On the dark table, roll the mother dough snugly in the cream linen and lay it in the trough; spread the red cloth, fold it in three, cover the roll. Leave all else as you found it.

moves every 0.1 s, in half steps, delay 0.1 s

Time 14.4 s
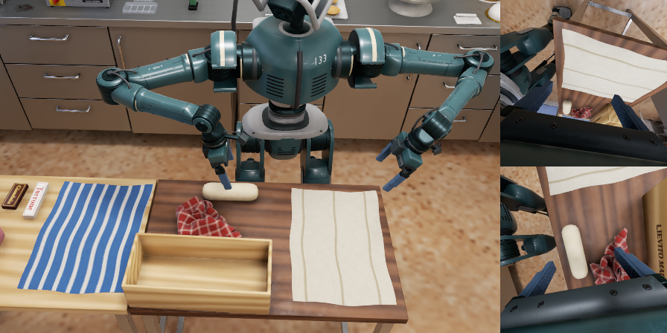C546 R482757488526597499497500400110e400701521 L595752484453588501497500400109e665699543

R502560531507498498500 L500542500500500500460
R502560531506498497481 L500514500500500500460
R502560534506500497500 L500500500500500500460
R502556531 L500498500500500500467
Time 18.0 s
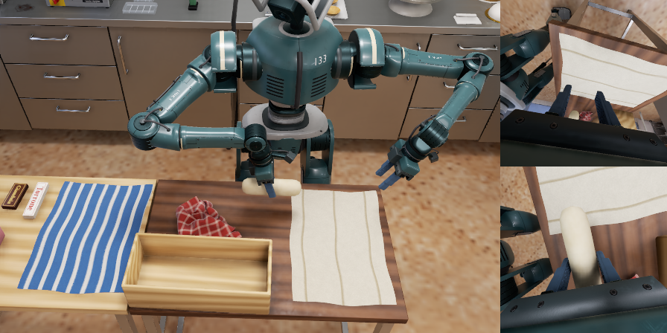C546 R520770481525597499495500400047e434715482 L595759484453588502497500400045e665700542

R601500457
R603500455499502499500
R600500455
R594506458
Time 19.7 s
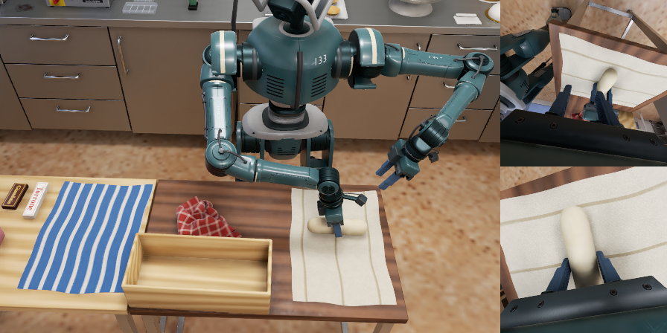C546 R565791462526597498493500400047e477727475 L595759484453588502497500400045e665700542

hold
R497492500
R492456500
R483422504500500500492 L500504503
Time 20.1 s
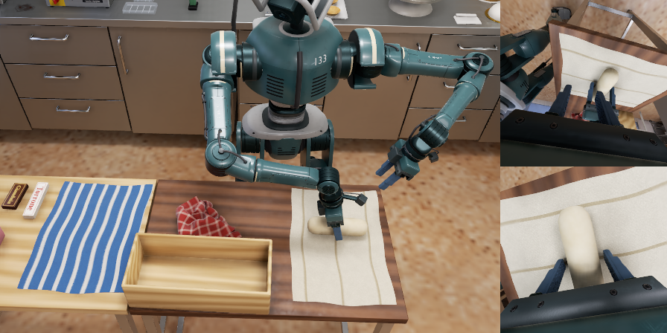C546 R565789462526597498493500400075e476725474 L595759484453588502497500400045e665700542

R464426519 L498518511500500494500
R447450535500500500485 L494534522499502489500
R433476550 L491544527501502487500
R427494560501500501486 L492544530501502487500
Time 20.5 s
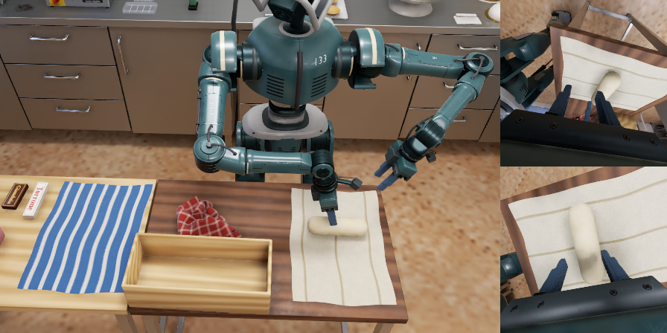C546 R556775467527596498493500400056e464720473 L594764487457590502496500400045e665701542

R430504569e435498512 L493544529499502489500
R440510575 L493544529499502489500
R460518583502500507500 L493544529501502487500
R481526590504500514500 L493544529501502487500
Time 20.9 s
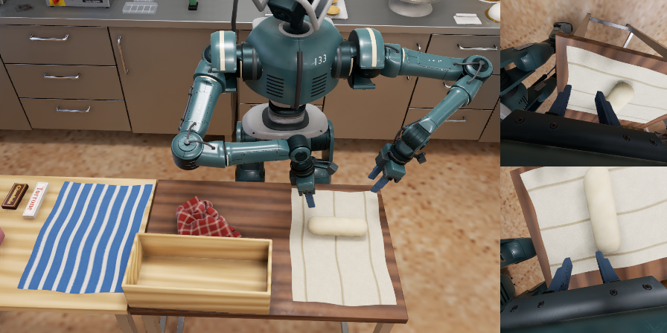C546 R542776482526597498493500400045e454721475 L592774493466594503494501400045e664703540

R498530595504500517500 L494544527499502489500
R507530590502500515500 L494542527499502489500
R507520558502498510500 L497524516
L497508506500500497500
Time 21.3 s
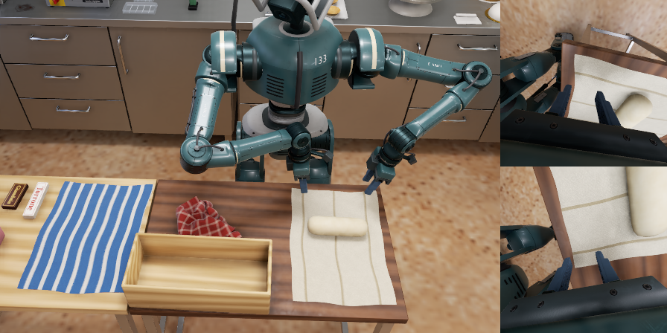C546 R542782501515599500493501400045e464726475 L591782499474596503493501400045e664706537

hold
hold
R501520499497500500500 L501520501497500500500
R501540499494500500500 L502540504
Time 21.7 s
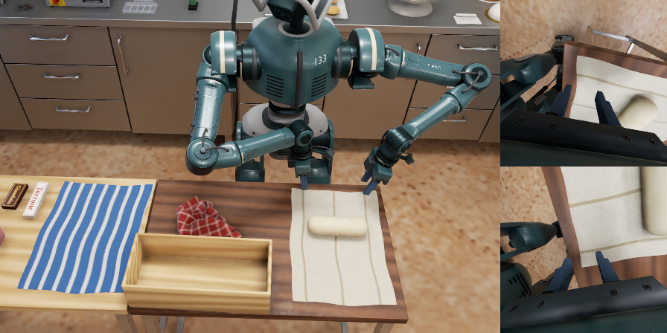C546 R542783502514599500494501400045e464727476 L591783499474597502493501400045e664706537

R501546499 L500546503497500500500
R500540500 L499540501
R499524499 L500524500
R500510500
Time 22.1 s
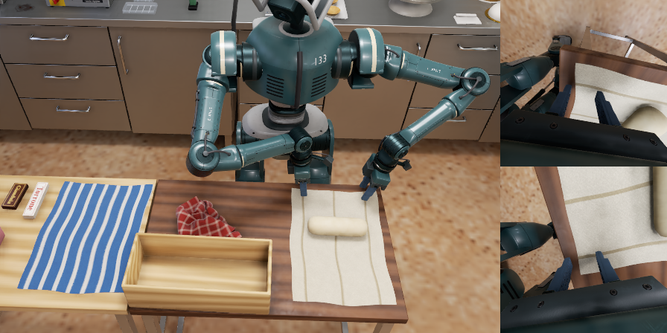C546 R542792502514599498494499400045e464731477 L591792500474597501493499400045e663709536

hold
R500500500
hold
R500502500 L500502500
R500504500 L500504500
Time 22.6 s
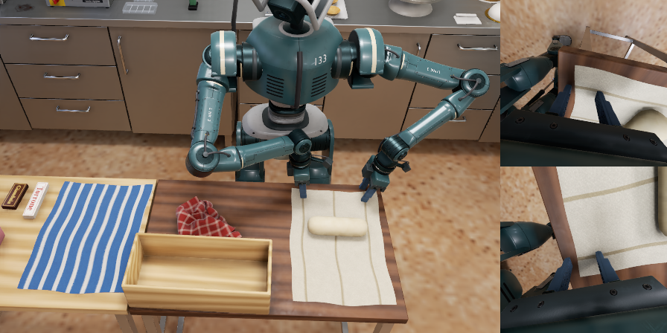C546 R542793502514599498494499400045e464731477 L591793499474597501493499400045e663709536

R500506500 L499506501
R501506499 L497506500
R503506500
R501506501 L499506501
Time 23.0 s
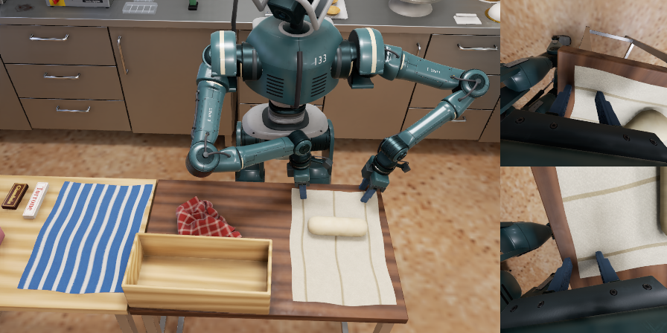C546 R543794502514599498494498400045e464731478 L590793499474597500493498400045e663709535

R500508500
hold
R500506500
R500506500501500501460 L500506500501500501460
R497506500501500501460 L501506501501500501460
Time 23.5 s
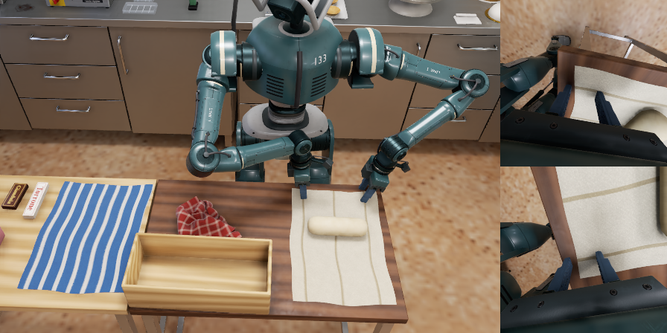C546 R543794502514599497494498400044e465731478 L590793499474597500493498400044e663709536

R497506500500500500460 L501506501501500499460
R497506503503500500465 L503506503501500499490
R499506504503500500500 L502508504503500500490
L502506504503500500491
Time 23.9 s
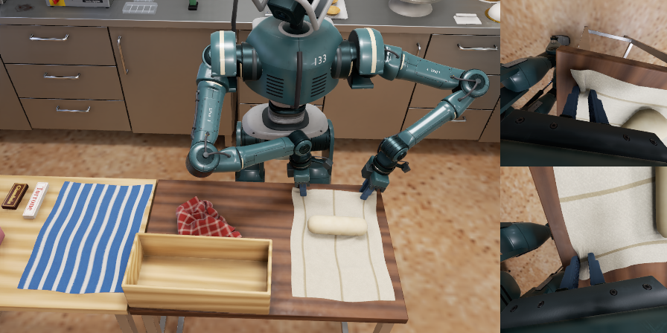C546 R542794501514599497493498400009e464731478 L591793499474597500493498400021e663709536

L501506501503500500490
L502508504503500500494
L501506501500500500494
L503506503501500499495
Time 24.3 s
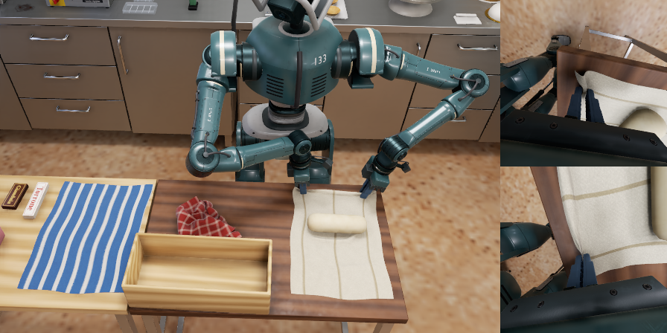C546 R542794502514599497494498400002e464731478 L590793499474597500493498400003e663709536

L501506501
hold
hold
hold
R497482503 L503484503503500500500
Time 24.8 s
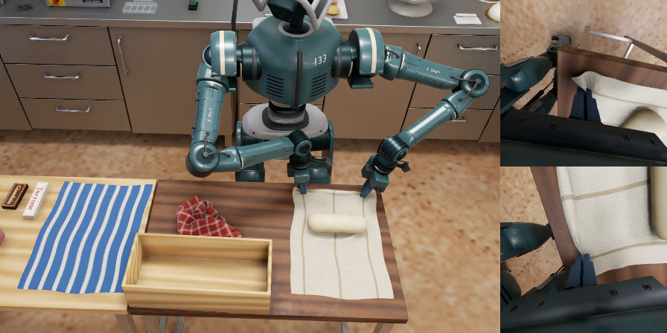C546 R542794502514599497493498400002e464731478 L591793499474597500493498400002e663709536

R496458507507500501500 L503462506506500500500
R499444510513500501500 L502446510513500501500
R498442514518500500500 L502442513520500499500
R498442511516500501500 L502442510517500499500
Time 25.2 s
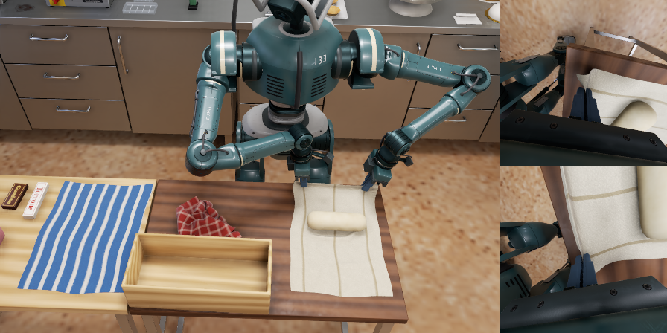C546 R542783503514599506493507400002e463727476 L591783501474596508493507400002e663706537

R499442507513500501500 L502442507511500499500
R498446496510500501500 L501444499508500500500
R498450485 L501448484507500498500
R495460466499500501500 L498460463501500499500
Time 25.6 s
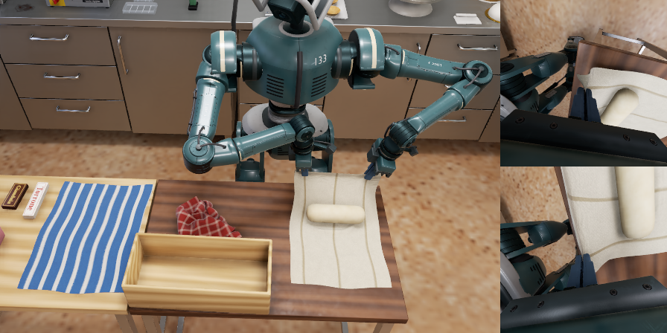C546 R542771503515598513493514401002e462722474 L591771501475596515493514401002e664704537

R496470451496500502500 L497470446496500499500
R497484435493500502500 L497484435493500502500
R495496425492500500500 L496494427492500500500
R493506424492500500500 L495506425492500500500e485502454
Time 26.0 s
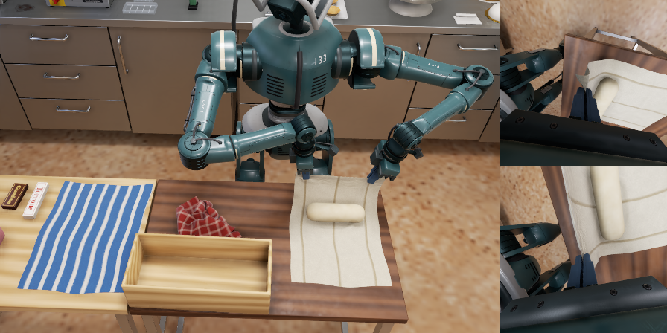C546 R541767490514599508493509401002e460717473 L590767488474596511493510401002e662704529

R495514425492500500500 L495514425492500500500
R496524429492500500500 L495524428492500500500
R497534435492500500500 L497534435492500500500
R496544445492500500500 L496544445492500500500
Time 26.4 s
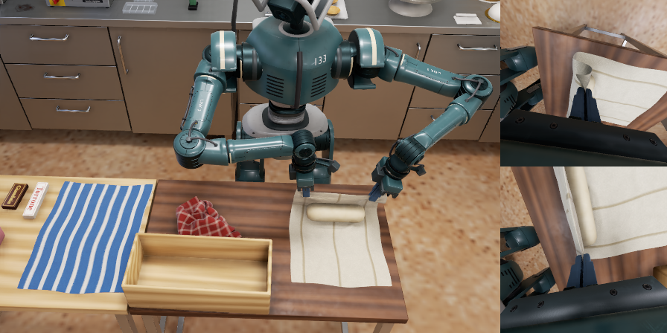C546 R540772475514599503494504400002e458717473 L589771473474596506493504400002e658706520

R498552455 L496552456493500499500
R498554469497500500500 L497554470
R500554482497500500500 L499554483
R501548493 L501548493
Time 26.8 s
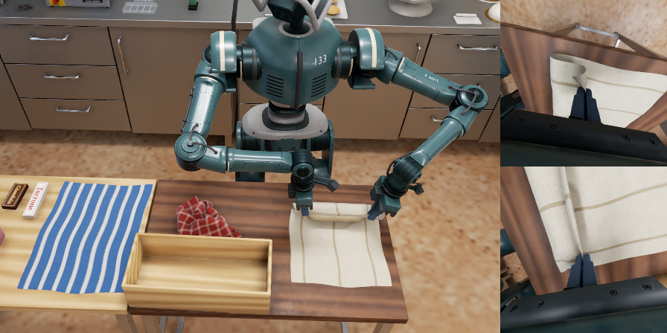C546 R540783468513599500493501400002e458721475 L589783466474597503493501400002e654711515

R500542500499500499511 L501542499499498501511
R501526499 L500526497
R498510493500502500519 L498510493500500500519
R499498489 L499498489
